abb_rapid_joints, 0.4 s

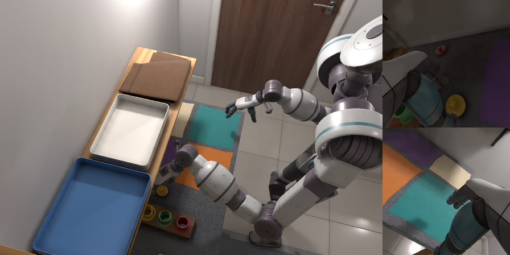R joints -19 7 2 142 5 -78 4, 355 -217 113, 0 0 -100, 100 0 0, 119, tips 21 -14 152, 30 130 154, 6 130 155. L joints 23 18 -21 100 -9 -89 59, 662 247 69, 0 0 -100, -77 -64 0, 73, tips 22 -11 153, 29 -105 154, 5 -104 154. Torso joints 568. Base. Camera 420 898 1522, 10 -57 -82, -97 -23 4
T_ROB_R: MoveAbsJ [-19.4,6.6,1.6,141.8,4.5,-78.5,4.2], vmax, fine, tool0;
T_ROB_R: g_MoveTo 119.0;
T_ROB_R: Set_thumb [21.3,-13.5,151.9];
T_ROB_R: Set_index [30.0,129.6,153.6];
T_ROB_R: Set_middle [5.7,130.2,154.5];
T_ROB_L: MoveAbsJ [22.6,18.5,-20.9,100.0,-9.2,-89.4,59.0], vmax, fine, tool0;
T_ROB_L: g_MoveTo 72.7;
T_ROB_L: Set_thumb [21.8,-11.2,152.9];
T_ROB_L: Set_index [29.5,-104.6,154.5];
T_ROB_L: Set_middle [5.2,-104.1,153.9];
Set_torso [568.4];
Set_base [0.0,0.0,0.0];

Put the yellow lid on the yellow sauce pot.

T_ROB_L: MoveAbsJ [21.8,19.4,-21.4,101.0,-9.2,-87.3,58.3], vmax, fine, tool0;
T_ROB_L: g_MoveTo 60.9;
T_ROB_L: Set_thumb [21.4,-19.0,152.9];
T_ROB_L: Set_index [29.5,-97.5,154.5];
T_ROB_L: Set_middle [5.8,-97.6,153.9];
Set_base [0.0,-0.1,0.0];
